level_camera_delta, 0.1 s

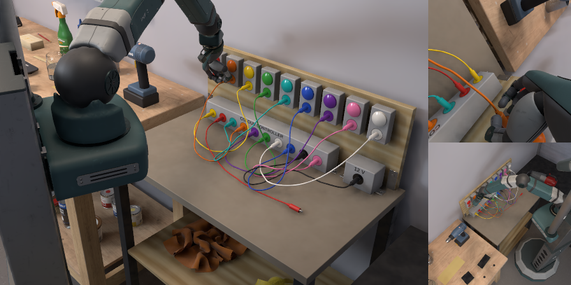R 35 636 1464, 60 80 -3, -52 41 74, 7, tips 18 31 106, 18 63 108, 6 44 74. Base. Camera 1656, 0 51 86, 100 1 0

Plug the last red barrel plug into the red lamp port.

R479470483502502502499t500500500i500499500m500500499
